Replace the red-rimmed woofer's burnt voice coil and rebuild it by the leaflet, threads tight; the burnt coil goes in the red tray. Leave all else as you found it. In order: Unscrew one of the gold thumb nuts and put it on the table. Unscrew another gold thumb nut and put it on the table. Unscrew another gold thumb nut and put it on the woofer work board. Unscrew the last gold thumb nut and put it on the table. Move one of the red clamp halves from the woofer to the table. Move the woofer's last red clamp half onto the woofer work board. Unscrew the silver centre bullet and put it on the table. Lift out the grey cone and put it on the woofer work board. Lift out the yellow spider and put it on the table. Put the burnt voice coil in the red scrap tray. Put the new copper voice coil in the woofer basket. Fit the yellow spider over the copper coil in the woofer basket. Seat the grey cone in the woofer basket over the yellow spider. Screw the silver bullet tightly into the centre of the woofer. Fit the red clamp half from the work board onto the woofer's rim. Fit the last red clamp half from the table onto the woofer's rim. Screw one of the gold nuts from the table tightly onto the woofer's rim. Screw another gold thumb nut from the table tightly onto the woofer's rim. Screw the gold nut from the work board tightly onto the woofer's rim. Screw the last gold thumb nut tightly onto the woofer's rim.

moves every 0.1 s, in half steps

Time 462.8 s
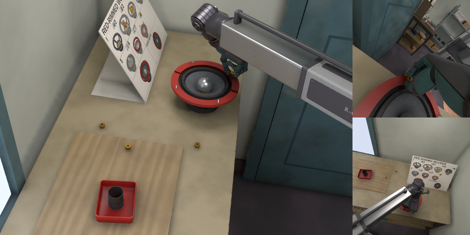C544 R565733551500600500599500486010t515535622i524561622m506560623r492529565l483531556e552681531

R500500500t500499500i499501500r500500499
Rt500499500m500501500r500500499
Rt500496500i500504500m500503500
Rt500495500i500505500m500505499
Rt500496500
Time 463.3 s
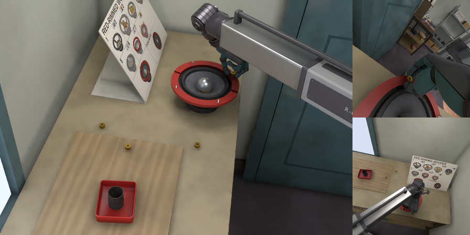C544 R565733551500600500599500486020t515530622i524566622m506564623r492529565l483531557e552681531

Rt500497500m500503500r499501506l500500506
R498500499500486500500l500500505
R498500499500444500500l500501509
R498498499500408500500r500501503l500501505
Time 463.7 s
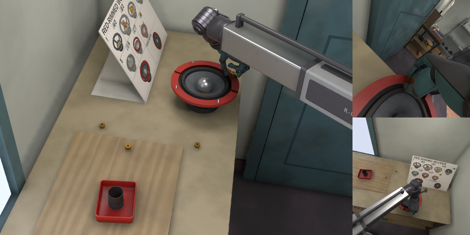C544 R565733551500600499599500514023t515529622i524567622m506567623r491530571l483531563e553680527

R499496497500392500500i500499501r500501503l500500503
R501498498500390500500r500501503l500500502
R501498498500388500500r500501503l500501502
R501498498501388503500r500501503l500501502
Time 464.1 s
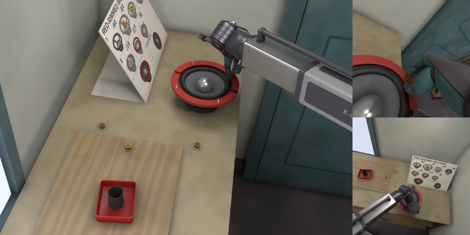C544 R565733551501600499557501582023t515529622i524567623m506567623r492531575l482532566e565680509

R501498498501388503500r500501503l500501502
R501498498501390503500l500501504
R500498500501390503500
R500498500501392503500l500500503
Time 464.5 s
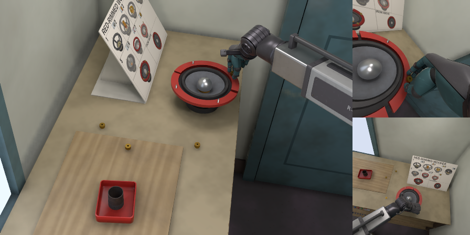C544 R565732550501600499478501598023t515529622i524566623m506567623r492532578l482533570e586679503

R500496500499394502500
R501496503499396502500
R500498504498392504500
R498500504498390504500
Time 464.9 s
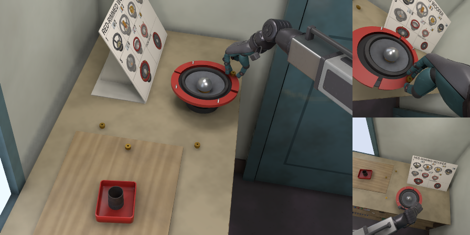C544 R566732551502600500415502553023t515529622i524566623m506567623r492532578l482532570e600679514

R496500503498388504500
R497500501496388503500
R499500502496388503500
R498500504496388503500
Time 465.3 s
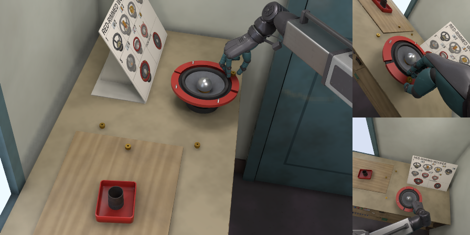C544 R566732551501600501404501472023t515529622i524566623m506567623r492532578l482532570e601679535

R498500504496390500500
R496502503496388500500
R496502503496388500500
R496500503496398498500
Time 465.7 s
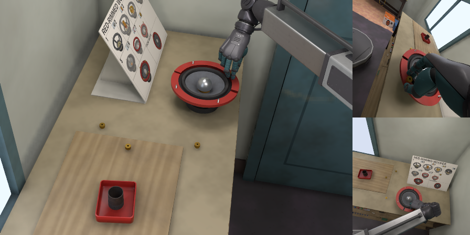C544 R566733551499600501455500411023t515529622i524566623m506567623r492532578l482532570e587680553

R497498501496434498500
hold
hold
hold
Rt500503500i500494499m500496500
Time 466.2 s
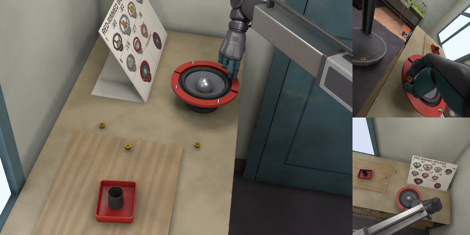C544 R566733551500600500473500404023t515529622i524566623m506567623r492532578l482532570e580680556

Rt500505500i500493499m500495500
Rm500494500
Rt500504500m500495500
Ri500501500m500498499
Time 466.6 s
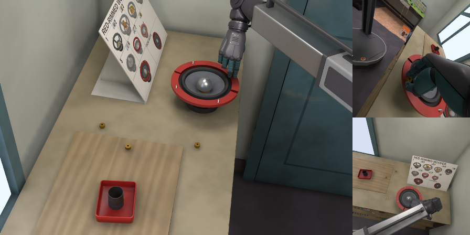C544 R566733551500600499473499404013t515533622i524561623m506561623r492532578l482532570e580680556

Rt501507497i499498499m500497498r500499497l501500498
Rt502512495i499495499m500495497r500499496l501499496
Rt501508497i499496499m500496498l502499496
R498500499500524500500t501509497i499495499m500496498r500499496l502499496
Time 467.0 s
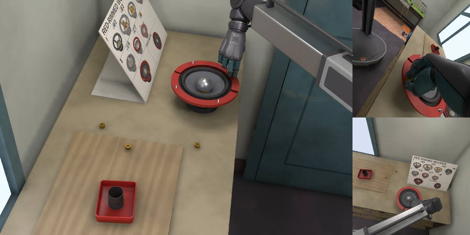C544 R566733551500600499473499404011t515535621i523561623m506560622r492531575l483531567e580680556

R499500497503568499500t502511496i499493498m500495498r500499496l502500496
R499498497503600499500t502512495m500494498r500499496l501499496
R499498497502610501500t502515494i499492498m499494497r500499496l501499496
R499498497502610501500t503517493i499492498m499493497r500499496l500499496
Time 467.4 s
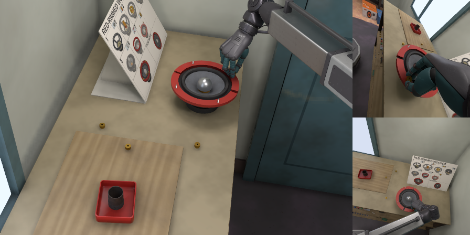C544 R566733551501600500421501439010t515534621i524560622m506559622r492530571l484530562e594680548

R499498497502612501500t503519492i498491497m499492496r500499496
R499498497502612501500r500499496
R497498496502612501500t503521492i498489497m500491497r500499496l500501498
R497498496504610500500t503520492r500500496
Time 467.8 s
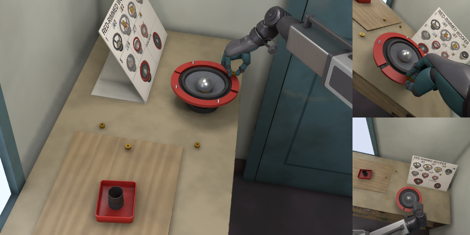C544 R566733551501600498402501518009t514535621i523560622m505558622r492529567l483530558e603680527

R497498496504612500500
R497498496504608500500
R496498498503604499500t503517493i498491497m500492496r500500497
R496500498503602499500t503513495i498494498m500494497
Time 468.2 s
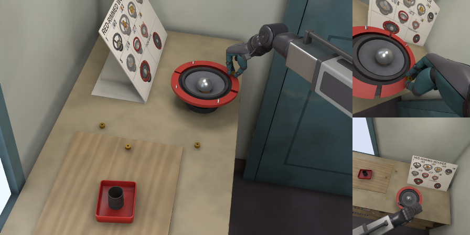C544 R566733551500600498445501584008t514536621i524559622m506559623r492529565l483531557e596679508

R496500498504604497500t502511496m500495498
R496498500504606497500
R496498500504610497500t502512495i499492498m500493497
R497500501504610497500t502516494i499491498m500492497
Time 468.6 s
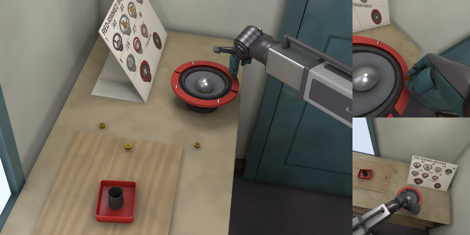C544 R566733551499600499511501599009t515535621i523560622m506559623r492529564l483531557e579679503

R497500501502612496500
R495500502501610498500
R495500502499612497500t502514495i498493498m500494497
R496500503499610497500t502512496i498494499m500495498
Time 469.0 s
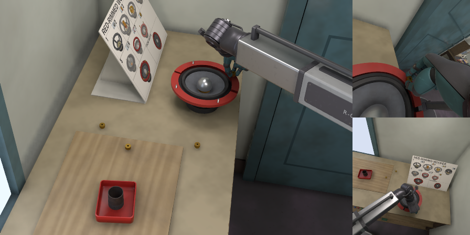C544 R565733551499600500587501550008t514535621i524559622m506559623r492529564l483531557e560680514

R496500503499610497500t502511496i498495499
R497500501499596497500t501507498i499497499m500497499r500500499
R497500501499554497500t500502500i500499500m500499500r500500499
R497500501498518499500t500499500i501500500m500500499r499500500l499500500
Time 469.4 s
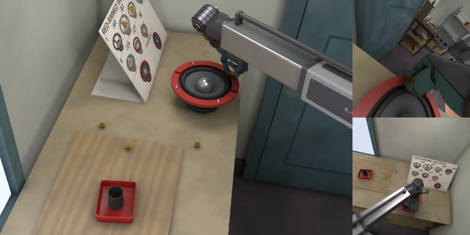C544 R565733551500600501599500487010t514535622i524560622m506560623r492529564l483531557e553681530

Rm500500499r499500500l499500500
R497500501498500499500i499500500m500501499r500500499l501500500
Rt500499500i499501500m500501500r501500500l501500500
Rt500496499i499503500m500503500
